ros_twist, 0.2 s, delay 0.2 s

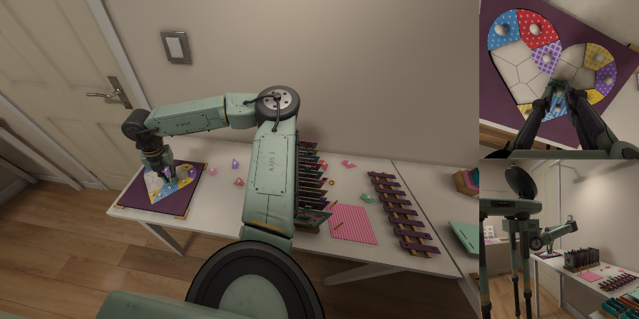R 541 342 31, 0 0 -100, 41 -91 0, 22. Base. Head 10 48. Camera 234 14 537, 66 12 -74, 17 -98 0

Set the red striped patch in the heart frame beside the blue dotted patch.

twist: {linear: {x: 0.011, y: -0.038, z: 0.166}, angular: {x: 0.00, y: 0.00, z: 0.04}}
gripper: {position: 0.022}
cmd_vel: {linear: {x: 0.000, y: 0.000}, angular: {z: 0.00}}
head: {pan: 0.00, tilt: 0.00}
